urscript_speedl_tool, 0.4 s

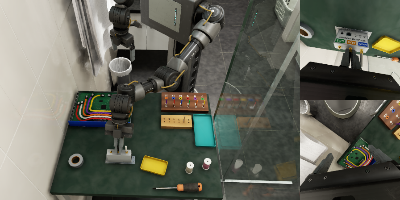R -133 841 988, 0 100 0, 75 0 -66, 110. L -138 986 538, -9 86 -51, 99 1 -15, 8. Camera 1077, 0 77 63, 100 0 0

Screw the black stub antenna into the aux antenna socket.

speedl(in_tool([0.000, 0.000, 0.000, 0.00, 0.00, 0.00]), a=5) # right
rq_move(0) # right
speedl(in_tool([0.002, 0.000, 0.002, 0.47, -0.01, 0.76]), a=5) # left
rq_move(255) # left
